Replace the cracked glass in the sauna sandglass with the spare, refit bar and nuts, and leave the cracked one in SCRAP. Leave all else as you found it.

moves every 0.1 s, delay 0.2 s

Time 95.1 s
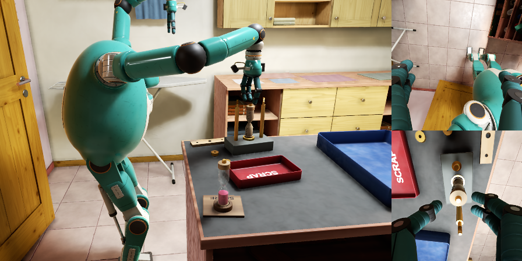C520 R551576538500600499471501596043t500469646i512530647m488529647e495529491 L468515685500600501517501401126t500575645i512426647m488426647e401484704

R500508500t500506499i500495499m500495499
Rt500499500i500500501m500501500
Ri500501500m500501500
hold
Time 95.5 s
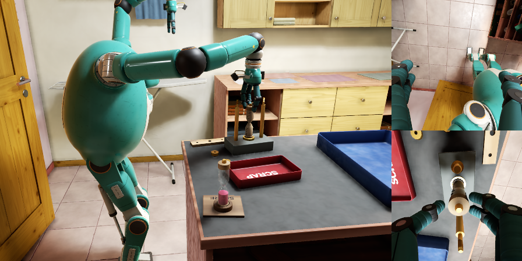C520 R551580538500600499471501596035t500474645i512526646m488526646e495531490 L468515685500600501517501401126t500575645i512426647m488426647e401484704

Rt500504500i500496500m500496500
Ri500495500
hold
Rt500504500i500495500m500496500
Ri500498500m500498500
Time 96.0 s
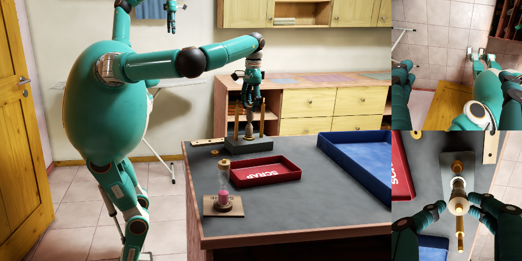C520 R551580538500600499471501596029t500476645i512523647m488523646e495531490 L468515685500600501517501401126t500575645i512426647m488426647e401484704

Rt500511497i500491498m500492498
Rt500519492i500485494m500486495
R500494500t500519492i500485494m500485495
R500489499t500517493i500486495
R501486496t500515494i500487496m500487496
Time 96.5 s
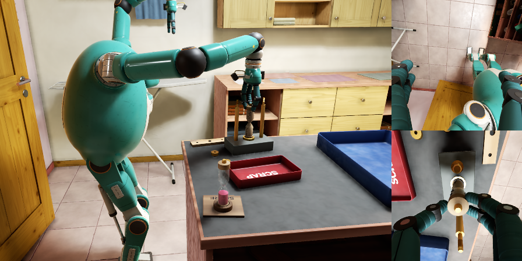C520 R551580538500600499471501596023t500480645i512520646m488521646e495531490 L468515685500600501517501401126t500575645i512426647m488426647e401484704

R502487491500501500500t500514495i500488497m500488497
R505490479500503500500m500489497
R506494466500505500500t500513496i500489497
R505498456500510500500t500512496e486496484
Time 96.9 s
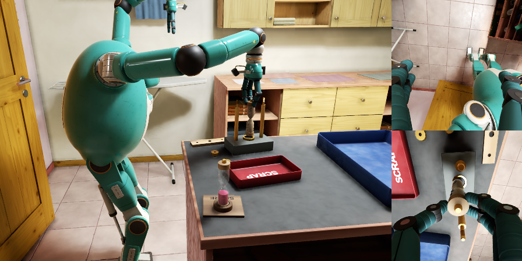C520 R552575537500600499471501596023t500480644i512520646m488520646e495529490 L468515686500600501517501401126t500575645i512426647m488426647e401484704

R502501452500515500500t500511496i500490497m500490497e484496482
R499502451500517500500t500510496i500491497m500491497e483498482
R498504451500518500500t500510497i500492497m500492498e484500483
R499503451500518500500t500509497m500493498e484499485
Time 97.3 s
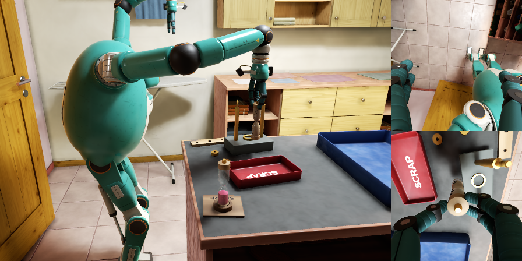C520 R555574519500600500485500599023t500480645i512520647m488520646e490528484 L468515685500600501517501401126t500575645i512426647m488426647e401484704

R498505451500518500500
R498502453500517499500i500493498
R498503458499515500500
R498503467499512500500
